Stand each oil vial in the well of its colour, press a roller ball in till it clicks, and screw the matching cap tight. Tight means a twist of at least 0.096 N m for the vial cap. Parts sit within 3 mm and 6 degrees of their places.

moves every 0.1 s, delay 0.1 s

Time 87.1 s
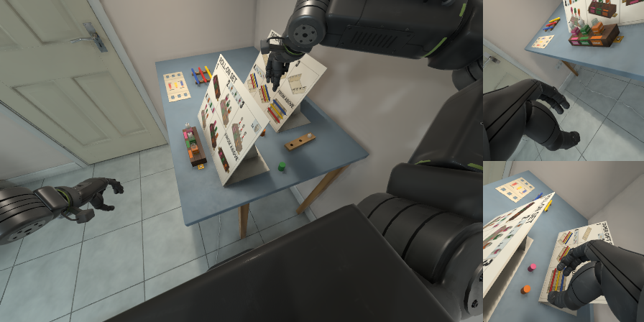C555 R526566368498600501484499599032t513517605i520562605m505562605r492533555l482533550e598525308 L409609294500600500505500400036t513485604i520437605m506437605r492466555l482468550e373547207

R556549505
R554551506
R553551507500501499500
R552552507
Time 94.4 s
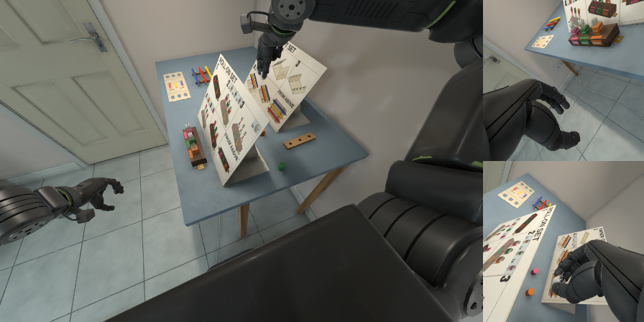C555 R512554362501600500488500599008t513530604i520550605m505551604r491536547l482535543e586513311 L409610294500600500505500400036t513485604i520437605m506437605r492466555l482468550e373547207

R435526484m500488494e439487518
R439535485500500500500e440495518
R443542485
R446546486
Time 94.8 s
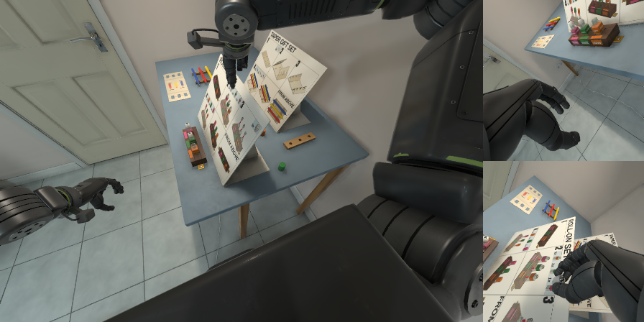C555 R491560358502600500489500599008t513530604i520550605m506551604r491536547l482535543e566506316 L409609294500600500505500400036t513485604i520437605m506437605r492466555l482468550e373547207

R449551486
R452554487500499502500
R455557488i499496499e447524513
R458558489500498502500e449527511
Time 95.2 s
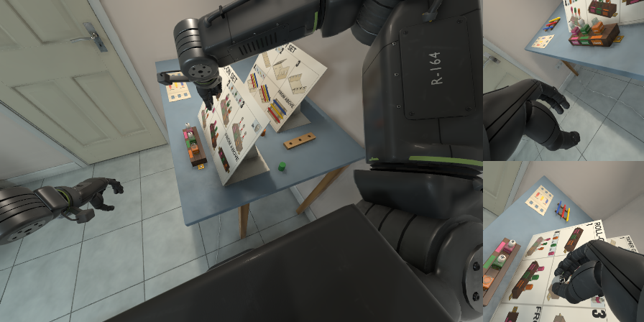C555 R473576353503600500489500599008t513530604i520550605m506551604r491536547l482535543e548510322 L409609294500600500505500400036t513485604i520437605m506437605r492466555l482468550e373547207

R461559489e452533510
R465559490500498502500e458540510
R473553492
R482544494
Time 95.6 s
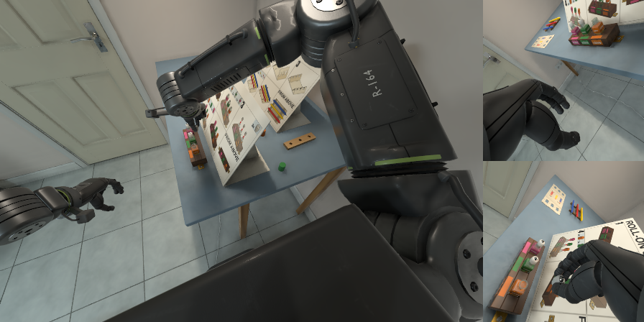C555 R460595350502600500488500599008t513530604i520550605m506551604r491536547l482535543e532519325 L409610294500600500505500400036t513485604i520437605m506437605r492466555l482468550e374547207

R491528497
Rm499487493
hold
hold
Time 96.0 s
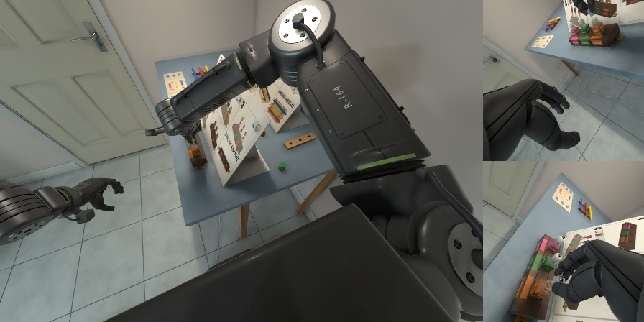C555 R455606349501600500487500599008t513530604i520550605m506551604r491536547l482535543e526527326 L409610294500600500505500400036t513485604i520437605m506437605r492466555l482468550e374547207

hold
hold
hold
R502500500
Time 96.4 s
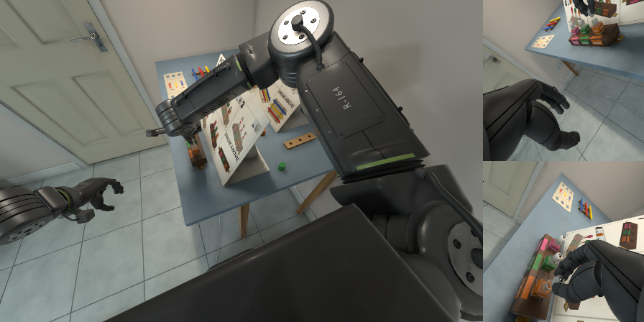C555 R455607349500600500487500599008t513530604i520550605m507551604r491536547l482535543e525528326 L409610294500600500505500400036t513485604i520437605m506437605r492466555l482468550e374547207

R503500500
Rt502516494
hold
hold
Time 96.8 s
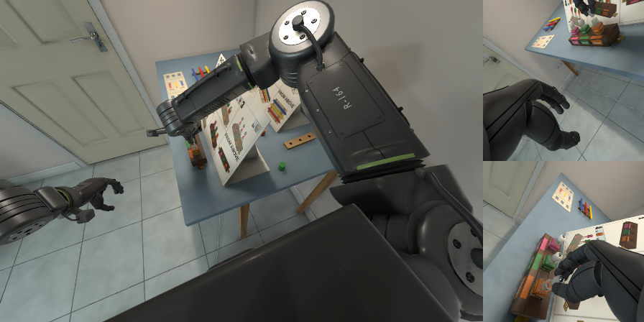C555 R455607349500600500487500599009t513529604i520550605m507551604r491536547l482535543e526528327 L409610294500600500505500400036t513485604i520437605m506437605r492466555l482468550e374547207

hold
R501502499
R501506499e500510503
R501508499e501514504
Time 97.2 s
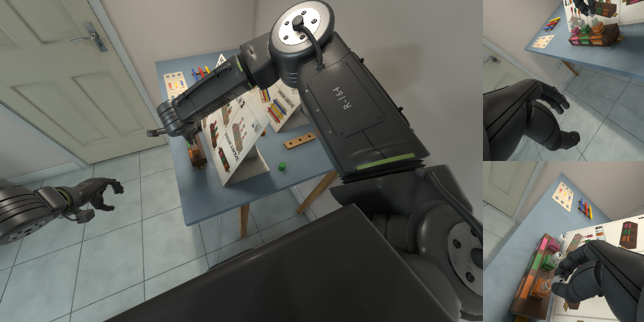C555 R455607349500600500487500599009t514529604i520550605m507551604r491536547l482535543e526528327 L409610294500600500505500400036t513485604i520437605m506437605r492466555l482468550e374547207

R501509500e502516505
R501508500
R501507500
R502506499t500516494i500497499
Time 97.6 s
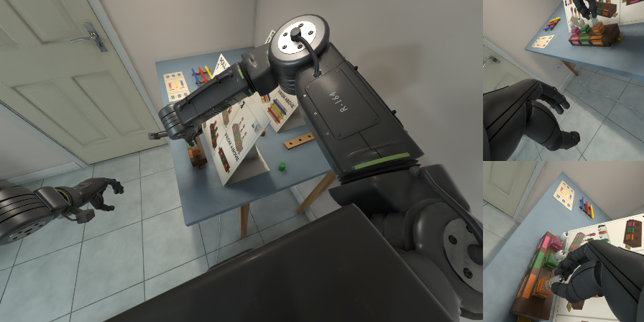C555 R455610349500600500487500599009t514529604i520550605m507551604r491536547l482535543e526532328 L409610294500600500505500400036t513485604i520437605m506437605r492466555l482468550e374547207

hold
hold
hold
hold
R501505499
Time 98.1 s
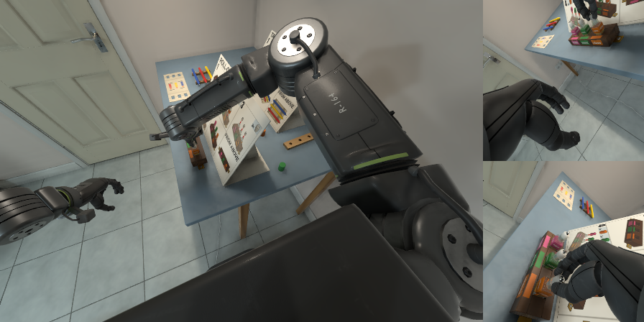C555 R455611349500600500487500599008t514529604i521550605m507551604r491536547l482535543e526533328 L409610294500600500505500400036t513485604i520437605m506437605r492466555l482468550e373547207

R501506499
R502508499
R502509499
R502509499500500500500
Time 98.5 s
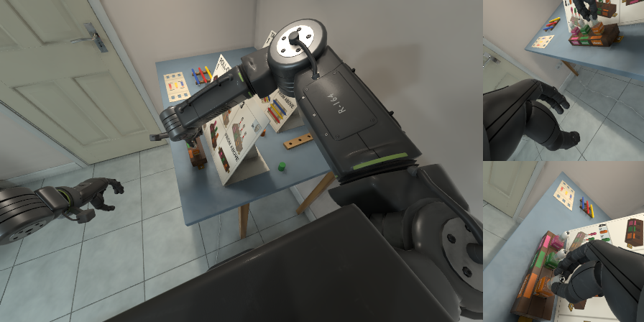C555 R455611349500600500487500599008t514530604i521550605m507551604r491536547l482535543e526533329 L409610294500600500505500400036t513485604i520437605m506437605r492466555l482468550e373547207

hold
hold
hold
R502502499t500508497i500499500m498493497
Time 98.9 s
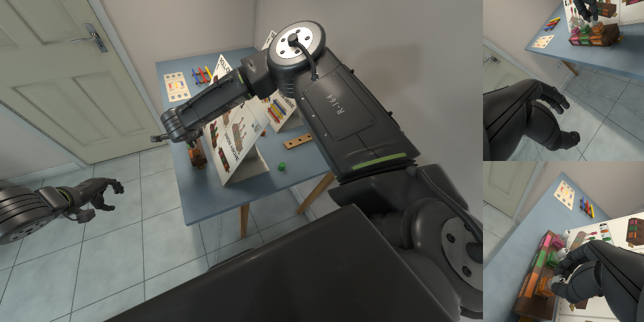C555 R455612349500600501487499599009t514529604i520550605m507551604r491536547l482535543e526534329 L409610294500600500505500400036t513485604i520437605m506437605r492466555l482468550e373547208

R502500499t500499500i500499500m500499500
R502499500i500501500m500501500
R501498500t500498500i500502500m501502500
R501493499t500499500i500503500m501503500
R501489499t500498500i500503500m501503500
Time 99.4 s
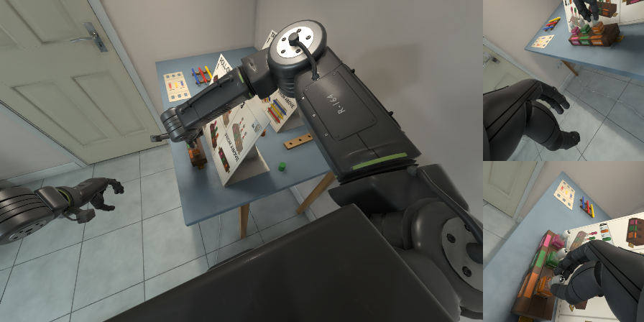C555 R455612349500600500487500599012t514527604i521551605m507552604r491536547l482535543e526534328 L409610294500600500505500400036t513485604i520437605m506437605r492466555l482468550e374547207

R501489499t500498500i500503500m500503500
R501493499t500497500m500501500
Ri500502500m499500501r500500501l500499501
Rt499498500i499502500m499500501r500498505l500498504
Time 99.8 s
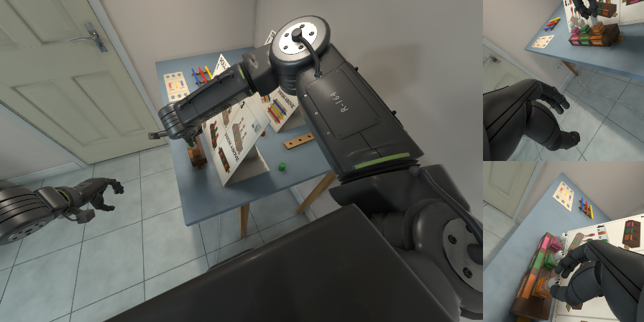C555 R455609349500600500487500599018t514525604i521555605m507556604r491536547l482535543e527532328 L409610294500600500505500400036t513485604i520437605m506437605r492466555l482468550e374547207

Rt499498500m498501501r500499504l500499503
Rr500499506l501499505
Rt500504500i500496500m499495500r500499505l501499505
Rm500495500
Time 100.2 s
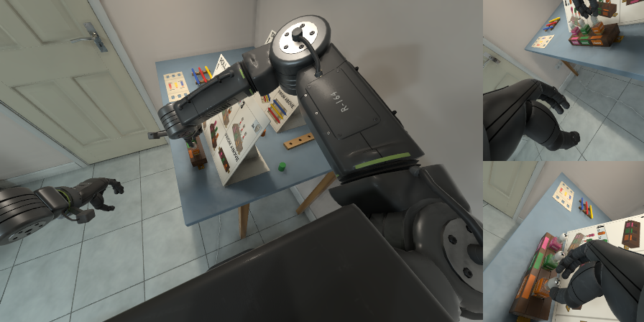C555 R455609349500600500487500599021t513523604i520557605m506556605r491534551l482533546e527532328 L409610294500600500505500400036t513485604i520437605m506437605r492466555l482468550e374547207

R501500500i500495500m500495500l500500502
R501501500t500503500i500495500m500496500
R501502499t499503500i500496500
R501503499i500497500
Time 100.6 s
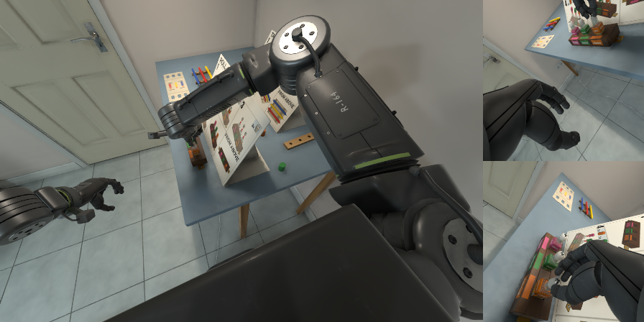C555 R455609349500600500487500599011t513527604i520551605m505550605r491533555l482532550e527532328 L409610294500600500505500400036t513485604i520437605m506437605r492466555l482468550e374547207

R501504499t500502499m500498499
R501505499t501510497i499495498m500494498r500501498l501500498
R501507499t502516494i498492497m499491496r500500497
R501508499t501514495
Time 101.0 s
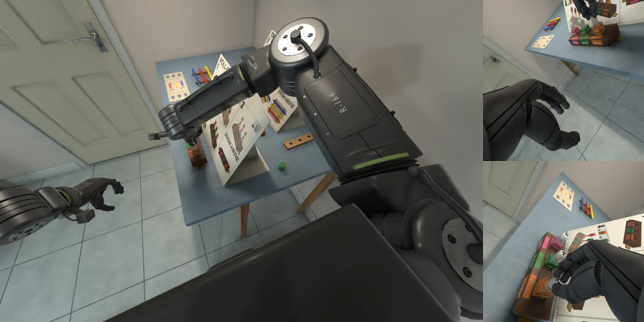C555 R454610349500600501487499599006t513529604i520548605m505549605r491534555l482533550e526533328 L409610294500600500505500400036t513485604i520437605m506437605r492466555l482468550e373547207

R502509499t501508497i499496499m500493497r500500498l501500498
Rt501503499i500499499m500495498r500500498l500500498
Rr500501498
Rt500504499i500499500m500496499r500501499l500501499
